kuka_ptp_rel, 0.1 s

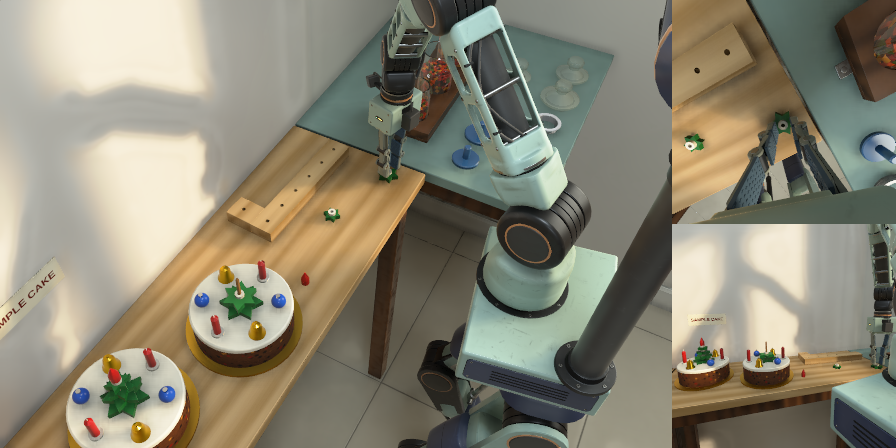R joints 20 32 -31 117 27 38 -43, 331 -306 38, 0 0 -100, -43 -90 0, 24. Torso joints 391. Camera 130 708 1018, 20 -63 -75, -95 -31 1

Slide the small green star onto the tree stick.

PTP_REL {A1 0.22, A2 0.32, A3 0.18, A4 -0.15, A5 0.19, A6 -0.13, A7 -0.17}
